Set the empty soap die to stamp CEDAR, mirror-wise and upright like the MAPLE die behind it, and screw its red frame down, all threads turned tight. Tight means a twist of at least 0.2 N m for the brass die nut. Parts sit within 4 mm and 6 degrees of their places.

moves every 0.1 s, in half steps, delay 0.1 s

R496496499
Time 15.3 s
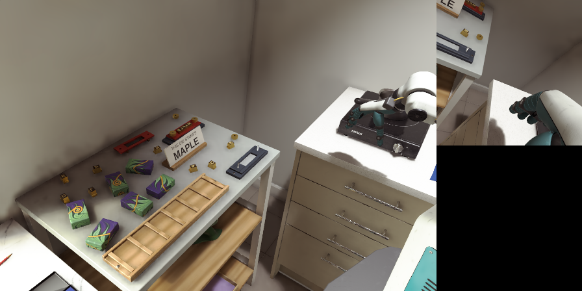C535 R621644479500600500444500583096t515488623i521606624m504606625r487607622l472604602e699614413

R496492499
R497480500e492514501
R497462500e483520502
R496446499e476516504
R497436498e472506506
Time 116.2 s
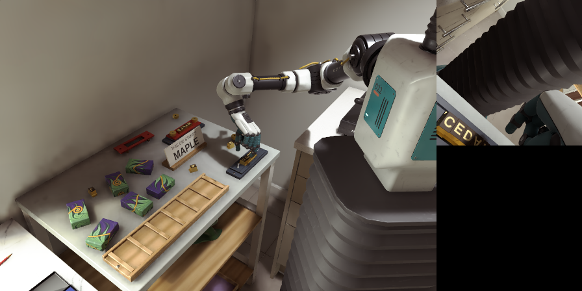C535 R531677496486597480580499440029t515517626i516578627m506543583r490540566l478539560e593620524

Rt501475497i507522497m500560534
Ri507513497m502543515
Rm502525501
Rm501509499
hold
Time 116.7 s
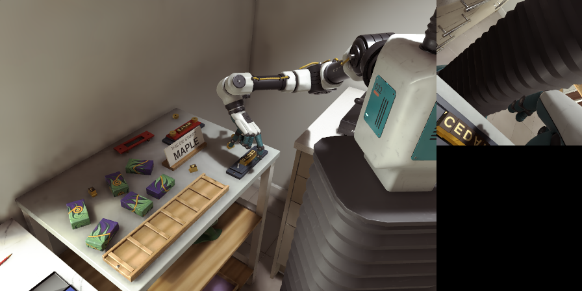C535 R531677496486597480580499440096t515488623i524606624m506603625r490540566l478539560e593620524

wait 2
B500500501
B505495510
B514486527
B524476544
R488504506 B528472553
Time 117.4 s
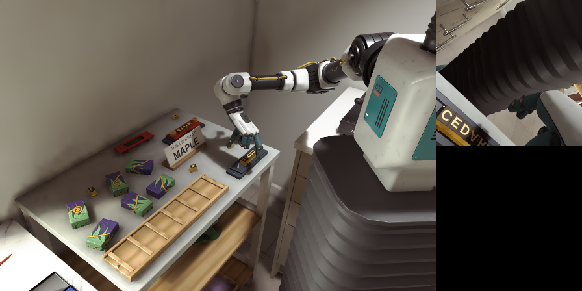C535 R527676495486597480582500442096t515488623i524606624m506606625r490540566l478539560e587620525

B528472553
B521479540
B511489521
hold
hold
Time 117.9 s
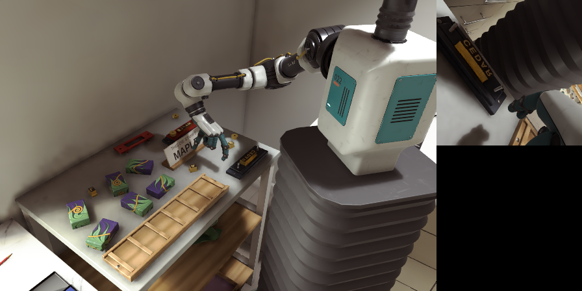C535 R499678494491597478589498455096t515488623i524606624m506606625r490540566l478539560e558620532

hold
hold
hold
hold
hold
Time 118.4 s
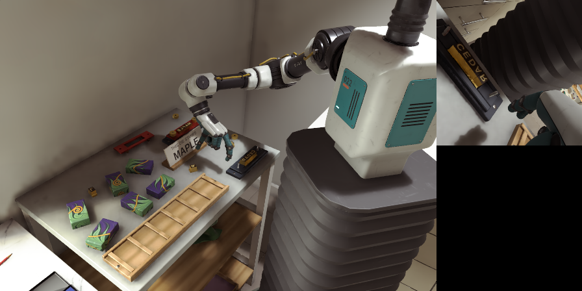C535 R503677493490597478589500455096t515488623i524606624m506606625r490540566l478539560e559620531

hold
hold
hold
hold
hold
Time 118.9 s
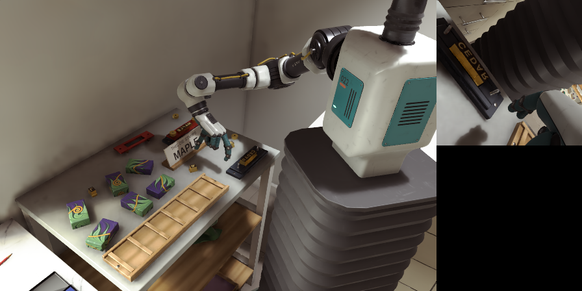C535 R502677493490597478589499455096t515488623i524606624m506606625r490540566l478539560e558620531

hold
R490488500505518497500t500512501i500490501m500492500
R479478501512538494500t500516501i500485501m500487500
R463470504519560492500t499515501i500486501m500487501
R454470507519568492500t499507500i500490500m500487500
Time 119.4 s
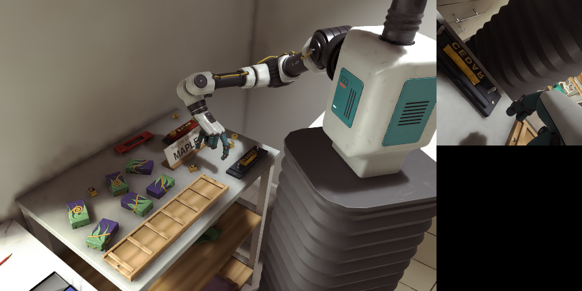C535 R500676493489598482584499446084t516498624i524596625m506598625r490540566l478539560e558618532

R443472511518576494500t500506500i500495500m500495500
R438476514517578495500t500504500i500496500m500495500
R432482518515578497500t500504500i500499500m500499500
R431486519514578498500t500509500i499496500m500495500r500500498l501500498
R427490524513578500500t500503500i500499500m500498500r500500501l501500500
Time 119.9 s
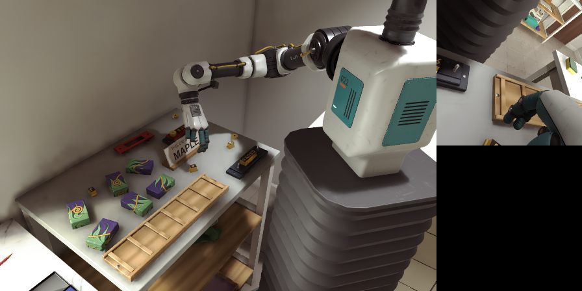C535 R487670497491600503539507408063t515508624i524586626m506587625r490540566l478539560e555612535

R429494525510578500500t500498500m500499500r500500501
R428496527507578501500l500500501
R429498528506578502500i500501500
R427500531505580504500
R430502531502580504500
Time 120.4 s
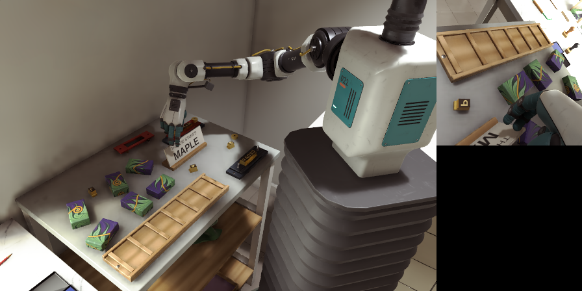C535 R470669505498599515476514404061t515509624i524585626m506585625r490540566l479539560e553615533

R430504534501580506500
R433506533499578504500
R434508535498578506500
R435508533497578508500
R438510533497580508500
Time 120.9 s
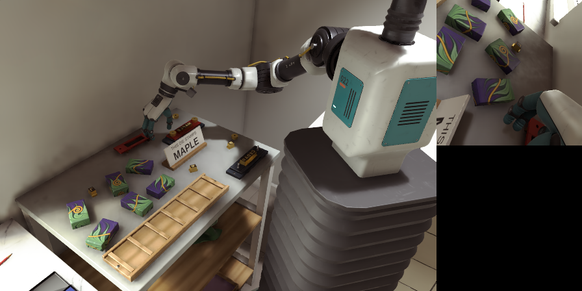C535 R454671513505599513423512438061t515509624i524585626m506585625r490540566l479539560e549623525

R441512530495578506500
R444514529495578506500
R446516529497578508500
R449518526497580508500
R453522524497580508500
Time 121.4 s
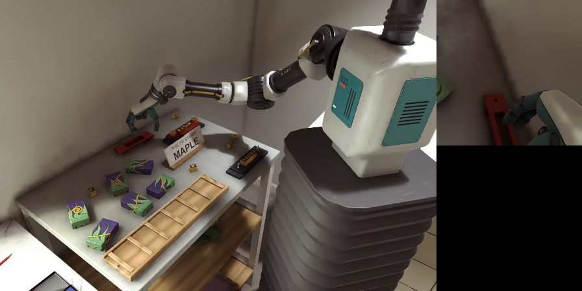C535 R439674521505600505400506497061t515509624i524585626m506585625r490540566l479539560e541631512

R457526519497578508500
R464532517499576507500
R471546510501562506500
R483556505502544504500
R494542501502524501500
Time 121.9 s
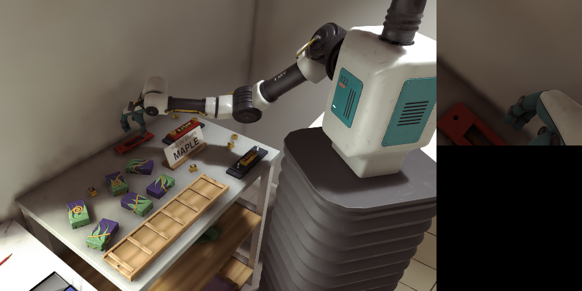C535 R429681526501600499417501555061t515509624i524585626m506585625r490540566l479539560e528632496

R501520498
hold
hold
hold
hold
